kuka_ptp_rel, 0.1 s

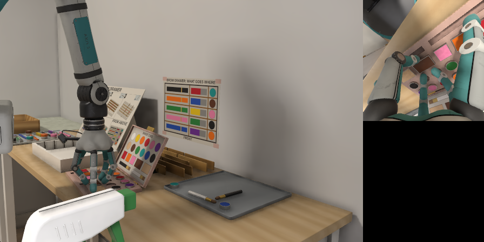R joints -25 28 137 0 15 22, 372 144 29, 0 0 -100, 100 6 0, 38, tips 0 -27 147, 105 -34 136, 16 22 147, -15 21 146, -107 -35 135. Torso joints 681. Base. Camera 178 -809 347, 44 88 -15, 90 -44 2

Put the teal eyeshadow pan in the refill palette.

PTP_REL {A1 0.03, A2 -0.56, A3 0.10, A4 0.02, A5 0.47, A6 -0.06}
GRIP(37.6)
